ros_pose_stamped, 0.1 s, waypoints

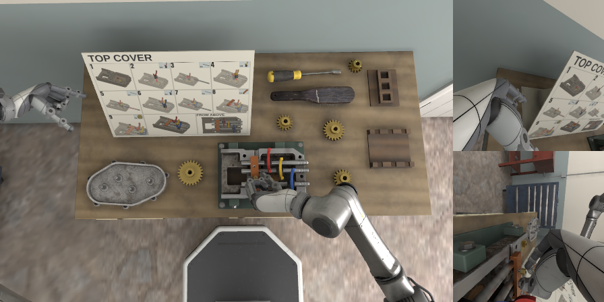R 416 -23 95, 74 26 -62, -34 94 -1, 8, tips 16 34 134, 16 68 135, 7 47 77, -11 43 70. L 599 461 159, -28 -82 -50, -87 0 49, 73, tips 9 9 133, 17 -111 135, 7 -47 80, -11 -44 71. Base. Camera 318 53 1051, 18 1 -98, -1 -100 -1
right_pose: {position: {x: 0.4156, y: -0.0230, z: 0.0953}, orientation: {x: -0.155, y: 0.887, z: 0.072, w: 0.428}}
right_gripper: {position: 0.0075}
right_thumb: {thumb_x: 0.0158, thumb_y: 0.0339, thumb_z: 0.1344}
right_index: {index_x: 0.0165, index_y: 0.0680, index_z: 0.1353}
right_middle: {middle_x: 0.0069, middle_y: 0.0472, middle_z: 0.0767}
right_ring: {ring_x: -0.0109, ring_y: 0.0434, ring_z: 0.0700}
left_pose: {position: {x: 0.5986, y: 0.4609, z: 0.1590}, orientation: {x: 0.690, y: -0.523, z: 0.157, w: 0.476}}
left_gripper: {position: 0.0726}
left_thumb: {thumb_x: 0.0088, thumb_y: 0.0093, thumb_z: 0.1332}
left_index: {index_x: 0.0165, index_y: -0.1114, index_z: 0.1346}
left_middle: {middle_x: 0.0071, middle_y: -0.0474, middle_z: 0.0796}
left_ring: {ring_x: -0.0110, ring_y: -0.0435, ring_z: 0.0709}
base: {forward: 0.0000, left: 0.0000, turn_left: 0.000}

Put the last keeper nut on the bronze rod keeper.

right_pose: {position: {x: 0.4157, y: -0.0230, z: 0.1005}, orientation: {x: -0.158, y: 0.886, z: 0.067, w: 0.432}}
right_gripper: {position: 0.0082}
right_thumb: {thumb_x: 0.0155, thumb_y: 0.0337, thumb_z: 0.1344}
right_index: {index_x: 0.0163, index_y: 0.0667, index_z: 0.1355}
right_middle: {middle_x: 0.0069, middle_y: 0.0473, middle_z: 0.0777}
right_ring: {ring_x: -0.0109, ring_y: 0.0431, ring_z: 0.0707}
left_pose: {position: {x: 0.5985, y: 0.4607, z: 0.1589}, orientation: {x: 0.689, y: -0.525, z: 0.156, w: 0.475}}
left_thumb: {thumb_x: 0.0092, thumb_y: 0.0089, thumb_z: 0.1338}
left_middle: {middle_x: 0.0071, middle_y: -0.0473, middle_z: 0.0791}
left_ring: {ring_x: -0.0110, ring_y: -0.0437, ring_z: 0.0706}
base: {forward: 0.0008, left: 0.0004, turn_left: 0.000}
